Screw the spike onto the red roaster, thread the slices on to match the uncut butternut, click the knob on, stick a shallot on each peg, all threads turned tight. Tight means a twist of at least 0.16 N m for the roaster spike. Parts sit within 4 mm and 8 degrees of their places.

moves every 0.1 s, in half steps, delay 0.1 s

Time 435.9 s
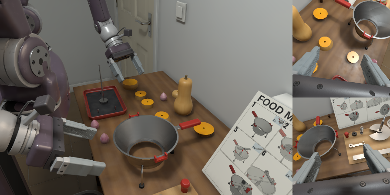C531 R475586338578555529532504405094e428485315 L492594441547572450428499431092e443488462

L596538452498486499500
L597540455498486499500
L597542458501486498500
L597546461501486498500
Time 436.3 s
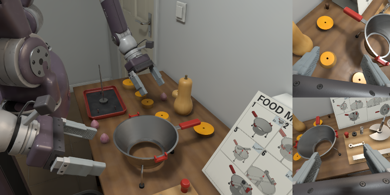C531 R475586338578555529532504405094e428485315 L512602431551572454434499425092e455497454

L596548462501486498500
L595550467501486498500
L595554470500486500500
L594556474500486500500
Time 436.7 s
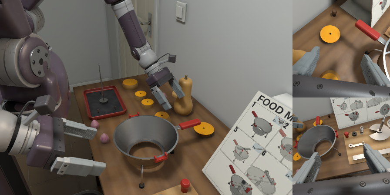C531 R476586337578555529532504405094e428485315 L532612423555573459441500419092e466511446

L589556480501488498500
L578554487501488498500
L558546493501490498500
L537532499500494497500
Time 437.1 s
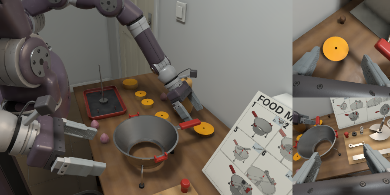C531 R476586337578555529532504405094e428485315 L549623419557574464447500415092e475527441

L517516501
hold
hold
hold
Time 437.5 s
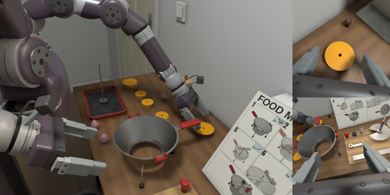C531 R476586338578555529532504405094e428485315 L556629418559573466450500413092e477534441

hold
hold
hold
L496498502
hold
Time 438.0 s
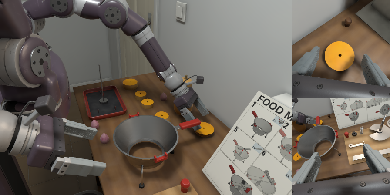C531 R476586338578555529532504405094e428485315 L556629418559573466450500413092e477534441

hold
hold
L507506498
L511516496
L512530495500498500500
